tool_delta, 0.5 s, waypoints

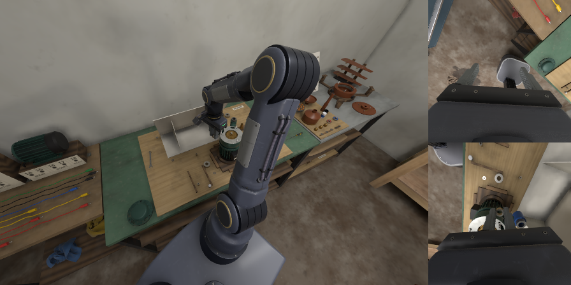R 0 561 490, 0 100 0, -73 0 69, 17. L -611 469 -44, 1 100 0, 48 -1 88, 92. Base. Head -46 52. Camera 793, 0 78 62, 100 0 0

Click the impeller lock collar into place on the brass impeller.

R428457480501500510483 L500500500 B500500500
